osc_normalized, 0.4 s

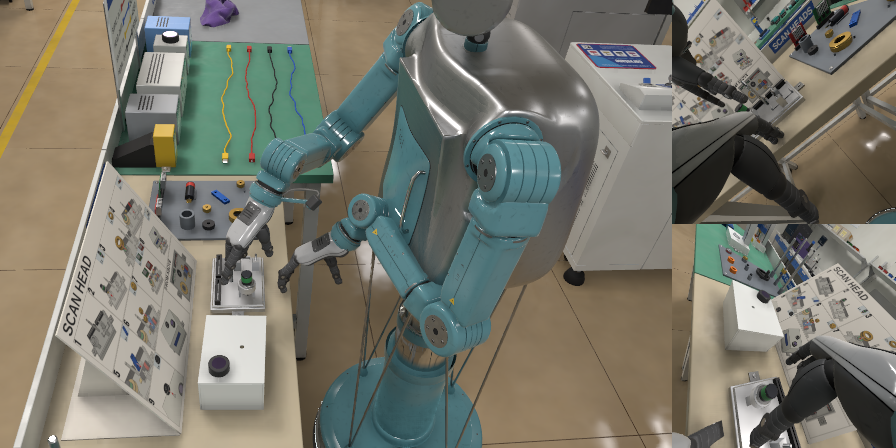R 420 12 900, 0 0 -100, 80 61 0, 70, tips 15 -12 123, 15 103 124, 6 43 75. L 283 -16 815, -1 0 -100, -100 0 1, 96, tips 15 12 123, 21 -106 124, 4 -106 126. Base. Camera 479 917 1775, -19 -74 -64, -98 17 9

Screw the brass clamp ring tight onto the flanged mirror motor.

[0.009, -0.169, 0.162, 0.000, 0.000, 0.000, 0.02, -0.002, 0.082, 0.004, 0.000, -0.059, 0.000, 0.000, 0.000, 0.000, 0.000, 0.000, 0.000, 0.000, 0.000, 0.000, -1.00, 0.000, 0.000, 0.000, 0.000, 0.000, 0.000, 0.004, -0.004, -0.010, 0.000, 0.000, 0.000]
